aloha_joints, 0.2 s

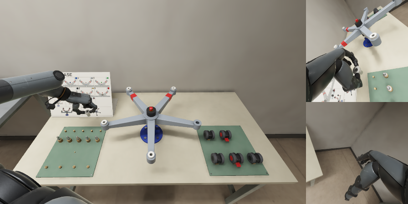R joints -2 69 22 108 49 -87 40, 498 -578 371, 0 -1 -100, 82 -57 0, 96, tips 17 -13 122, 29 106 123, 6 107 125, -18 107 121. L joints -13 97 -9 89 135 -49 -69, 446 539 182, 1 1 -100, -73 69 0, 9, tips 17 -28 107, 25 -63 109, 6 -45 64, -14 -42 57. Torso joints 682. Base. Head 23 43. Camera 126 32 717, 67 28 -68, 39 -92 0
[-0.219, 1.700, -0.159, 1.557, 2.359, -0.852, -1.206, 0.10, 0.017, -0.028, 0.107, 0.025, -0.063, 0.109, 0.006, -0.045, 0.064, -0.014, -0.042, 0.057, -0.035, 1.211, 0.385, 1.883, 0.864, -1.512, 0.690, 1.00, 0.017, -0.013, 0.122, 0.029, 0.106, 0.123, 0.006, 0.107, 0.125, -0.018, 0.107, 0.121, 0.682, 0.000, 0.000, 0.000, 0.400, 0.751]

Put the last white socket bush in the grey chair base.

[-0.264, 1.805, -0.117, 1.707, 2.389, -0.751, -1.092, 0.00, 0.018, -0.031, 0.105, 0.025, -0.057, 0.106, 0.006, -0.045, 0.064, -0.013, -0.042, 0.057, -0.034, 1.211, 0.384, 1.882, 0.864, -1.512, 0.690, 1.00, 0.017, -0.013, 0.122, 0.029, 0.106, 0.124, 0.006, 0.107, 0.125, -0.018, 0.107, 0.121, 0.682, 0.000, 0.000, 0.000, 0.400, 0.751]
